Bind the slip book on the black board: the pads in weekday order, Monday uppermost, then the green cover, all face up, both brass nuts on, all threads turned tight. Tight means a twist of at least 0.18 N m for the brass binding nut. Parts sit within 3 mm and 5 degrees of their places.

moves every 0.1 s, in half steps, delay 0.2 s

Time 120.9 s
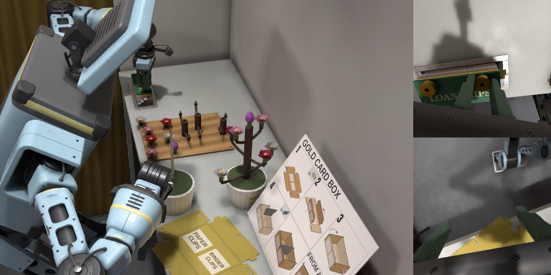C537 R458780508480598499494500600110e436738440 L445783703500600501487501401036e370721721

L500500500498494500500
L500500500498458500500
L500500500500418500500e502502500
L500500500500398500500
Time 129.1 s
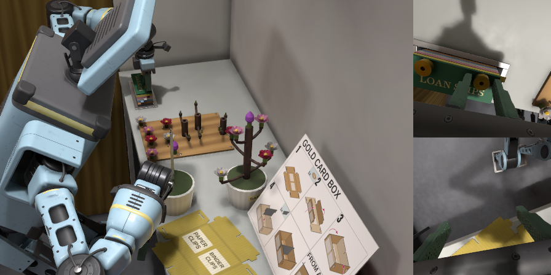C537 R458780508480598499494500600110e436738440 L445783702500600500536500407036e370720721

L500500500498394500500e498504500
L500500500498394500500
L500500500500394500500
L500500500500394500500
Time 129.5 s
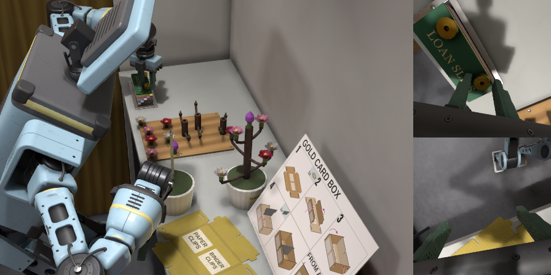C537 R458780508480598499494500600110e436738440 L445783702500600500591500459036e370721721

L500500500500394500500e500500500
L500500502498392500500
L500500500498392500500e500502500
L500500500500394500500
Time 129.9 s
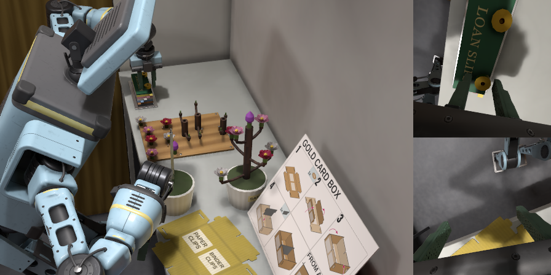C537 R458780508480598499494500600110e436738440 L445783702500600500593500536036e370720721

L500500500500394500500e502502500
L500500500500394500500
L500500500498394500500e500506500
L500500500498394500500
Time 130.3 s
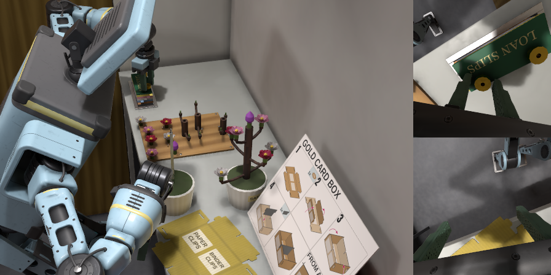C537 R458780508480598499494500600110e436738440 L445783702500600500540500592036e370720721

L500500500500394500500
L500500500500394500500
L500500500500394498500e496504500
L500500500498394500500
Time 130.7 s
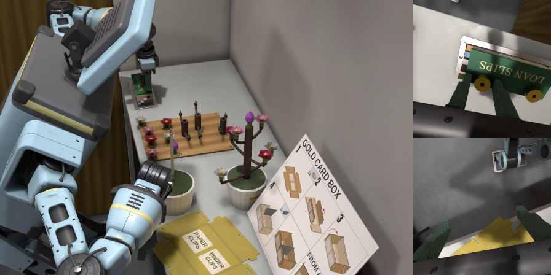C537 R458780508480598499494500600110e436738440 L445783703500600500464500593036e370720721

L500500500498394500500
L500500500500394500500
L500500500500394500500e498502500
L500500500498394500500
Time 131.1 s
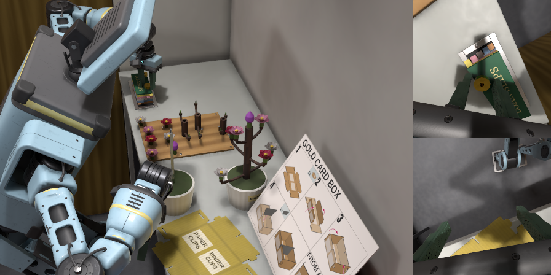C537 R458780508480598499494500600110e436738440 L445783702500600500408500540036e370720721

L500500500498394500500
L500500500500400500500e496502501
L500500500500436500500
hold
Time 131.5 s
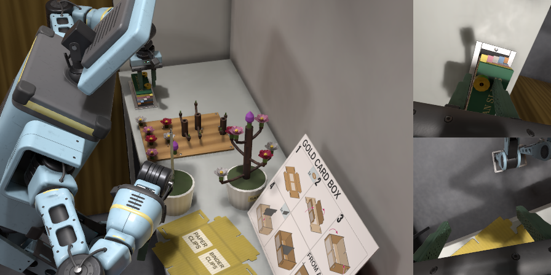C537 R458780508480598499494500600110e436738440 L445783703500600500407500464036e370720721

hold
hold
L500500500500500500480
hold
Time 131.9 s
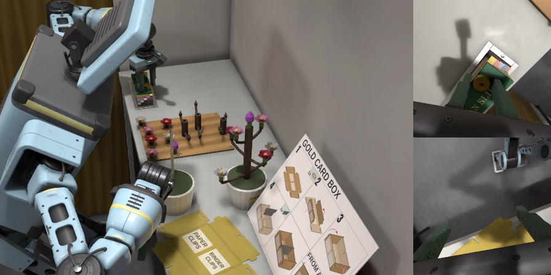C537 R458780508480598499494500600110e436737440 L445783703500600500420500439036e370720721

hold
hold
L498500500500508500500
L498500500500544500500
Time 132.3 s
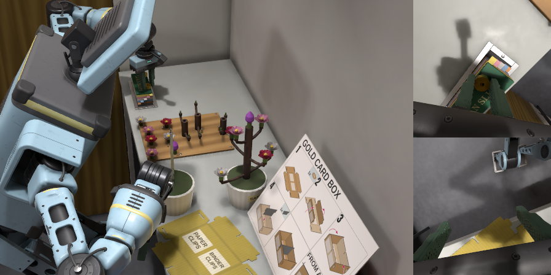C537 R458780508480598499494500600110e436737440 L445783703500600500421500439025e370720721

L498500500500582500500
L498500500502602500500e498504500
L498500500502606500500
L500500500502606500500
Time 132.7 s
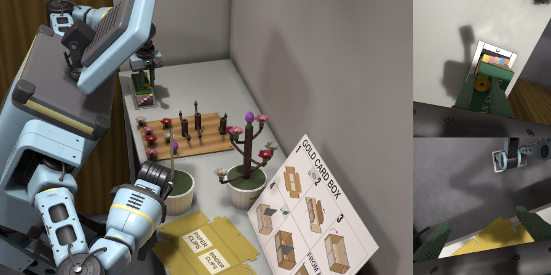C537 R458780508480598499494500600110e436737440 L445783703500600500403500476025e370720721

L500500500502606500500e500500500
L500500500502606500500
L500500500502606500500
L500500500502606500500e502502500
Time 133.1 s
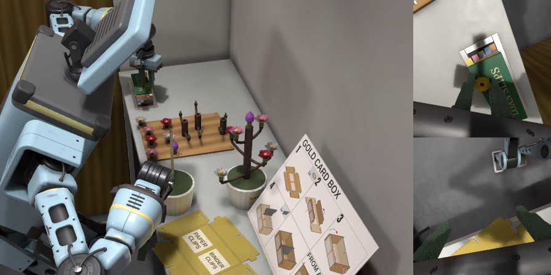C537 R458780508480598499494500600110e436738440 L445783703500600500414500551025e370720721

L500500500502608500500
L502500500502608500500
L502500500502606500500e500502502
L502500500502606500500
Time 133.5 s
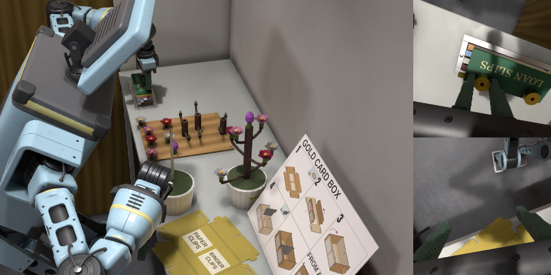C537 R458780508480598499494500600110e436738440 L445783703500600500476500597025e370720721

L502500500502606498500
L500500498502606498500e500504498
L500500498502606498500
L502500498500606498500
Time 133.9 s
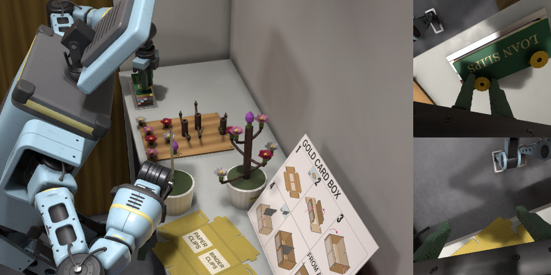C537 R458780508480598499494500600110e436737440 L445783703500600500551500586025e370720721

L502500498500606498500e500500500
L502500498500606498500
L500500498500608498500
L500500496500608498500e500504498
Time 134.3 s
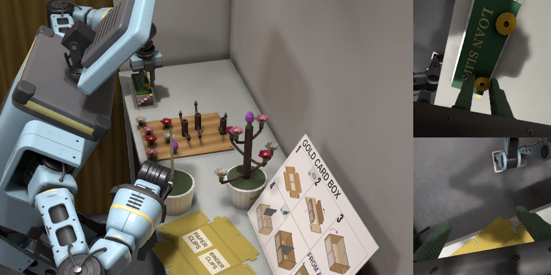C537 R458780508480598499494500600110e436738440 L445783703500600500597500525025e370720721

L500500496500606498500
L500500496500606500500
L500500496500606500500e496502501
L500500498500606500500
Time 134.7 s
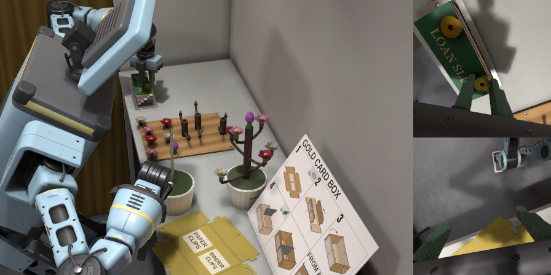C537 R458780508480598499494500600110e436738440 L445783703500600500586500449025e370721721

L498500498500606500500
L498500498500606500500e494504499
L498500498500600500500
L498500498500564500500
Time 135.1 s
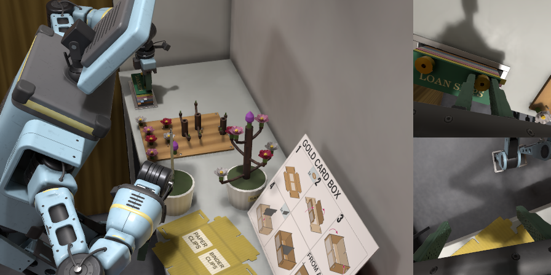C537 R458780508480598499494500600110e436738440 L445783703500600501515501401025e370721721

hold
hold
hold
L498500498500500500511
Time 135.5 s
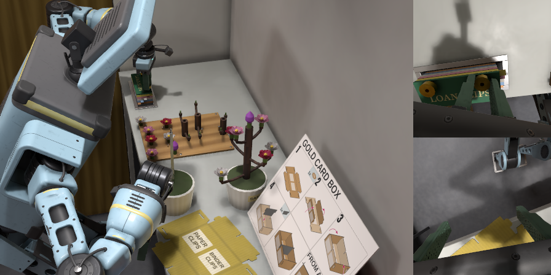C537 R458780508480598499494500600110e436738440 L445783703500600501486501401025e370721721

hold
hold
hold
L500500500498476500500
L500500500498434500500
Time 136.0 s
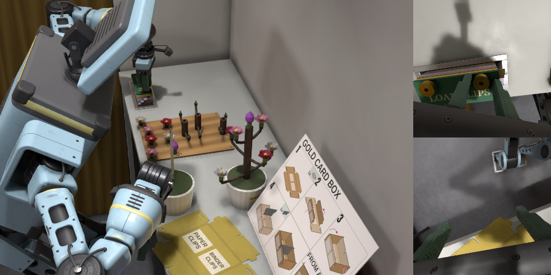C537 R458780508480598499494500600110e436738440 L445783702500600501486501401036e370721721

L500500500500404500500e502502500
L500500500500394500500
L500500500500394500500
L500500502500394500500e502502500
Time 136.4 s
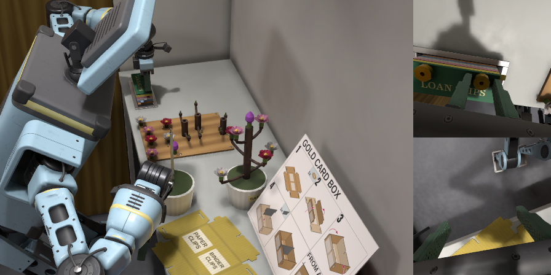C537 R458780508480598499494500600110e436738440 L445783702500600500527500404036e370720721

L500500500498394500500
L502500500498394500500
L500500500500394500500e502502500
L500500500500394500500
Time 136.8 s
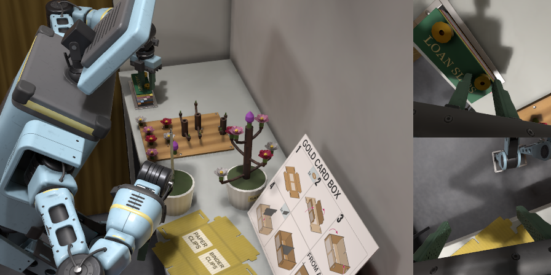C537 R458780508480598499494500600110e436738440 L445783702500600500587500451036e370721721

L500500500500394500500
L500500500500394500500e502498500
L500500500498394500500
L500500500498394500500e500504500
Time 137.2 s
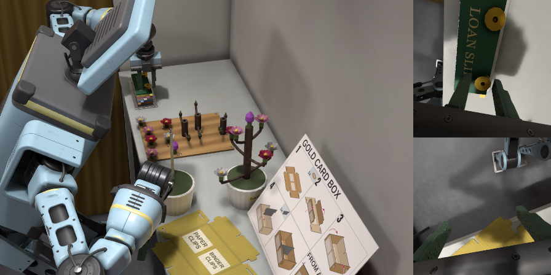C537 R458780508480598499494500600110e436738440 L445783702500600500596500527036e370720721

L500500502500394500500
L500500500500394500500
L500500500500394500500e500500500
L500500500498394500500
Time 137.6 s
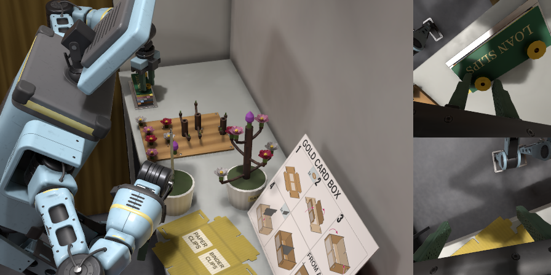C537 R458780508480598499494500600110e436738440 L445783703500600500541500591036e370720721

L500500500498394500500e500502500
L500500500500392500500
L500500500500394500500e502500500
L500500500500394500500
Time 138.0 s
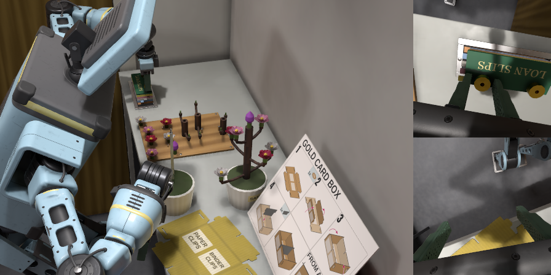C537 R458780508480598499494500600110e436738440 L445783703500600500473500596036e370720721

L500500500498394500500e498504500
L500500500498394500500
L500500500500394500500
L500500500500394500500e500498500
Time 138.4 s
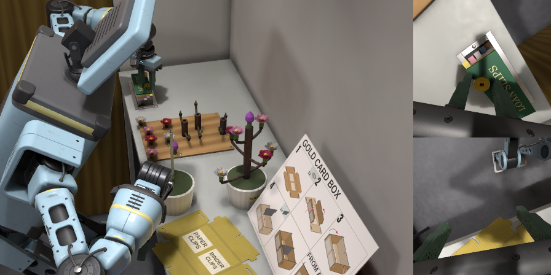C537 R458780508480598499494500600110e436738440 L445783702500600500413500549036e370720721

L500500500500394500500
L500500500500392498500e496506500
L500500500500416498500
L500500500500460500500
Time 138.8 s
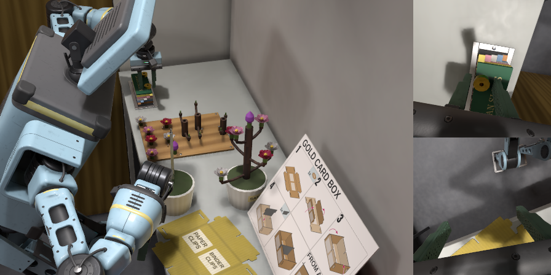C537 R458780508480598499494500600110e436738440 L445783703500600500404500473036e370720721

hold
L500500500500500500500
hold
L500500500500500500480
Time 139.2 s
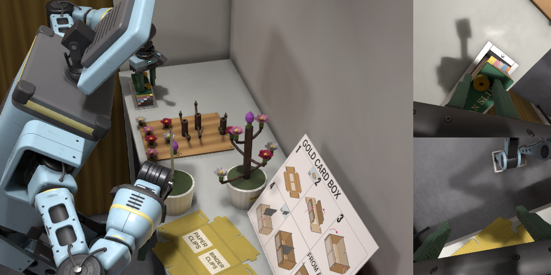C537 R458780508480598499494500600110e436738440 L445783703500600500420500440036e370720721

hold
hold
hold
L498500498500524500500
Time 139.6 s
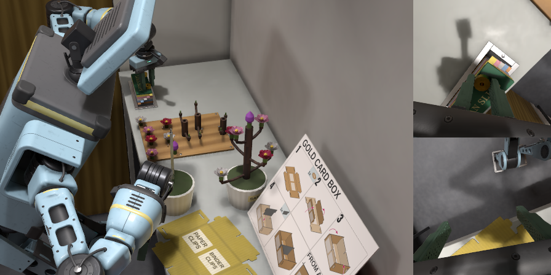C537 R458780508480598499494500600110e436738440 L445783703500600501420501439025e370720721

L498500500500566500500
L498500500500596500500
L500500500500604500500e500504500
L500500500500606500500
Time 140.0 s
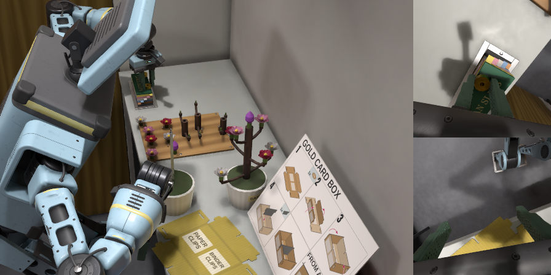C537 R458780508480598499494500600110e436738440 L445783703500600500409501458024e370720721

L500500500500606500500
L500500500502606500500e500502500
L500500500502606500500
L500500500502606500500
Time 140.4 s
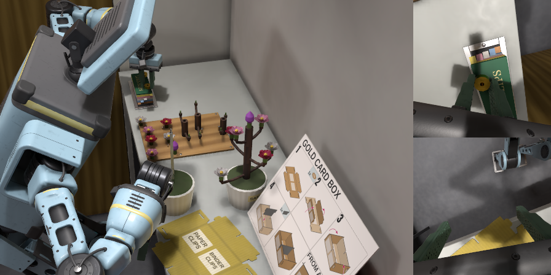C537 R458780508480598499494500600110e436738440 L445783703500600500406500534024e370720721

L500500500502606500500e502502500
L500500500502606500500
L502500500502608500500
L502500500502608500500e500502502
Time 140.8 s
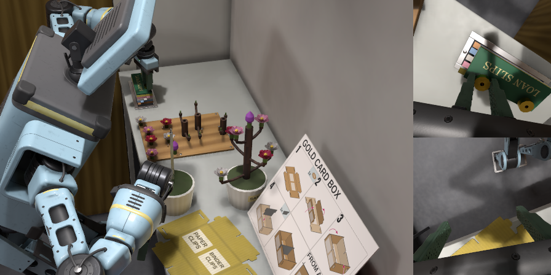C537 R458780508480598499494500600110e436738440 L445783703500600500457500590024e370720721

L502500500502606498500
L502500500502606498500
L502500498502606498500e500500500
L502500498502606498500
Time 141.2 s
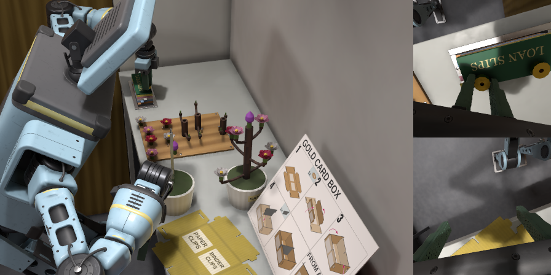C537 R458780508480598499494500600110e436738440 L445783703500600499534501594024e370720721

L500500498502606498500e498504500
L500500498502606498500
L500500498502606498500
L500500498502608498500e496504500
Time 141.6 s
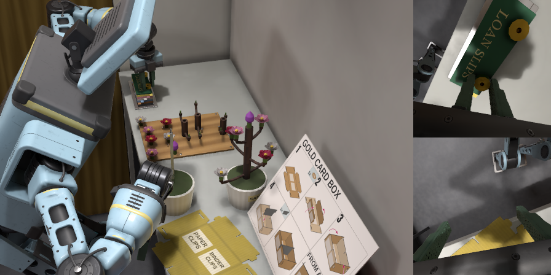C537 R458780508480598499494500600110e436738440 L445783703500600500590501543024e370720721

L500500498500608498500
L500500496500606498500
L500500496500606498500
L500500496500606500500e500502500
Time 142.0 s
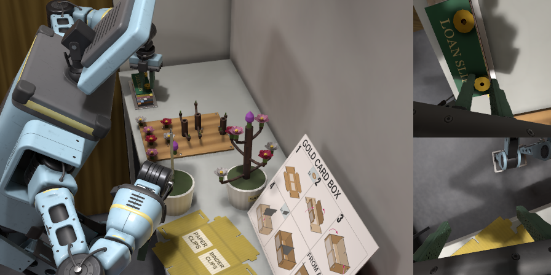C537 R458780508480598499494500600110e436738440 L445783703500600500594500466024e370721721

L500500498500606500500
L500500498500606500500
L500500498500606500500e498502500
L500500498500584500500
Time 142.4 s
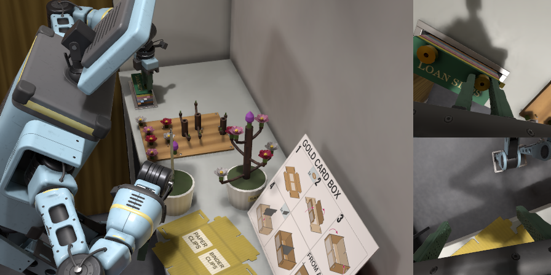C537 R458780508480598499494500600110e436738440 L445783703500600501543501410024e370720721

L498500498500542500500
hold
hold
L500500498498500500512
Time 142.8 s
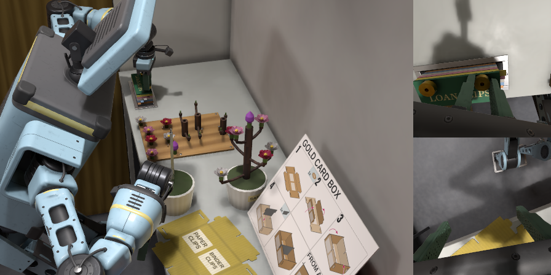C537 R458780508480598499494500600110e436738440 L445783703500600501487501401024e370720721

hold
hold
hold
L500500500500492500500
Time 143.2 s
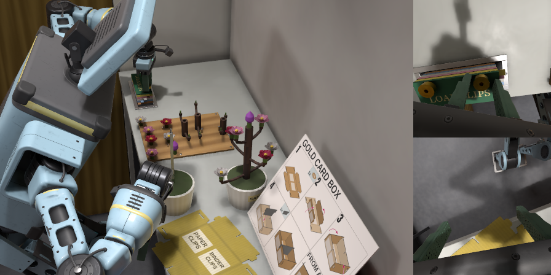C537 R458780508480598499494500600110e436738440 L445783702500600500486500401036e370720721

L500500500500454500500
L500500500500414500500e496504501
L498500500500394500500
L500500500500390500500
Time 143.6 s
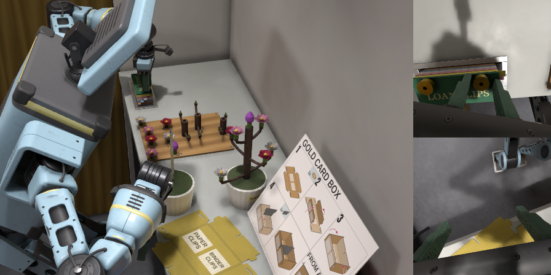C537 R458780508480598499494500600110e436738440 L445783702500600500500500400036e370720721

L500502500500390500500e500502500
L500500500500390500500
L500500500500390500500
L500500500498390500500e498500500
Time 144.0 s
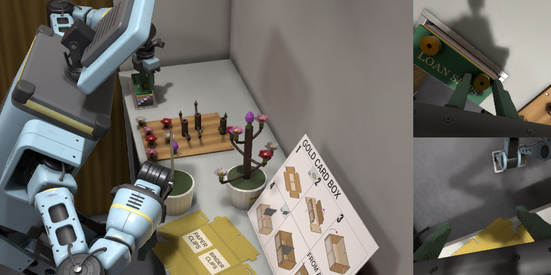C537 R458780508480598499494500600110e436738440 L445783702500600500571500430036e370721721

L500500500498390500500
L500500502500388500500
L500500500500390500500e502504500
L500500500500390500500
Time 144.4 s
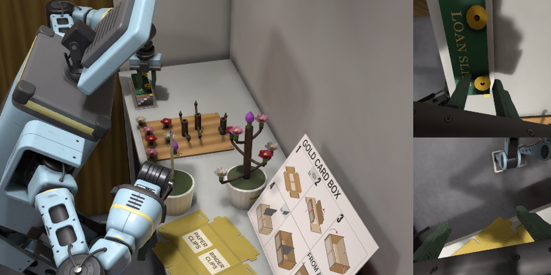C537 R458780508480598499494500600110e436738440 L445783702500600500600500503036e370720721

L500500500500390500500
L500500500500390500500e502500500
L500500500498390500500
L500500500498390500500
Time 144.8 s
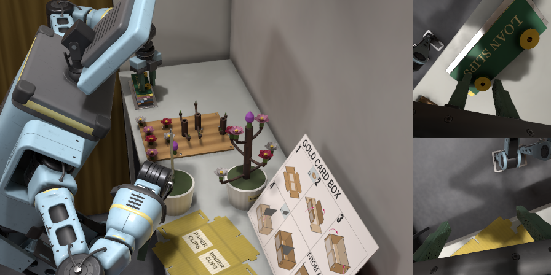C537 R458780508480598499494500600110e436738440 L445783703500600500566500575036e370720721

L500500500500390500500e502500500
L500500500500390500500
L500500500500390500500e496504501
L500500500498390500500
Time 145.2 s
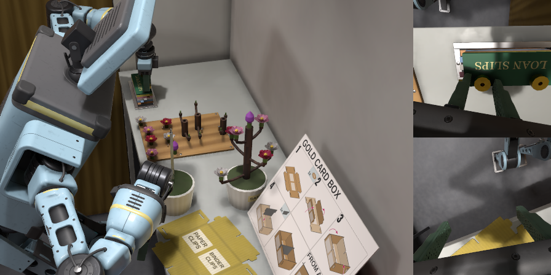C537 R458780508480598499494500600110e436738440 L445783703500600500491500600036e370720721

L502500500498390498500
L500500500500390500500e500502500
L500500500500390500500
L500500500500390500500
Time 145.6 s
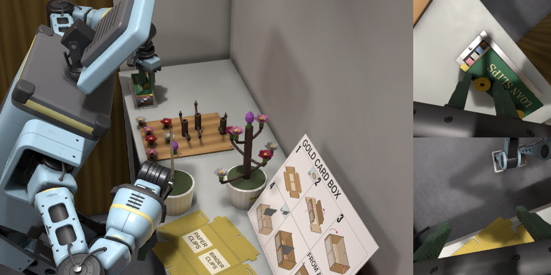C537 R458780508480598499494500600110e436737440 L445783703500600500421500562036e370720721

L500500500498390500500e498500500
L500500500498390500500
L500500500500388500500
L500500500500396500500e500500500
